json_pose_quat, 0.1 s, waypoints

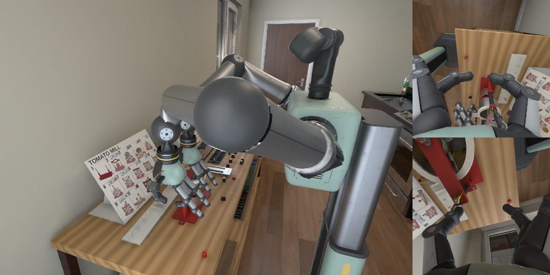R 458 122 213, 0 0 -100, -97 26 0, 74, tips 0 -43 145, 23 103 129, 0 48 146, -23 103 129. L 430 318 253, 0 -1 -100, 100 0 0, 27, tips 0 23 129, 23 -100 131, 0 -21 131, -23 -102 129. Base. Camera 157 804 676, 30 -88 -36, -95 -33 1
{"right": {"position": [0.458, 0.122, 0.213], "rotation": [0.001, 0.610, -0.792, 0.001], "gripper": 0.074, "thumb": [0.000, -0.043, 0.145], "index": [0.023, 0.103, 0.129], "middle": [0.000, 0.048, 0.146], "ring": [-0.023, 0.103, 0.129]}, "left": {"position": [0.430, 0.318, 0.253], "rotation": [0.003, 0.708, 0.706, -0.005], "gripper": 0.027, "thumb": [0.000, 0.023, 0.129], "index": [0.023, -0.100, 0.131], "middle": [0.000, -0.021, 0.131], "ring": [-0.023, -0.102, 0.129]}, "base": [0.000, 0.000, 0.000]}

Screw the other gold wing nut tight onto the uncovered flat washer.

{"right": {"position": [0.465, 0.103, 0.213], "rotation": [0.005, 0.609, -0.793, -0.004], "gripper": 0.079, "thumb": [0.000, -0.049, 0.144]}, "left": {"position": [0.430, 0.317, 0.254], "rotation": [0.001, 0.708, 0.706, 0.002], "index": [0.023, -0.103, 0.128], "middle": [0.000, -0.022, 0.131]}}
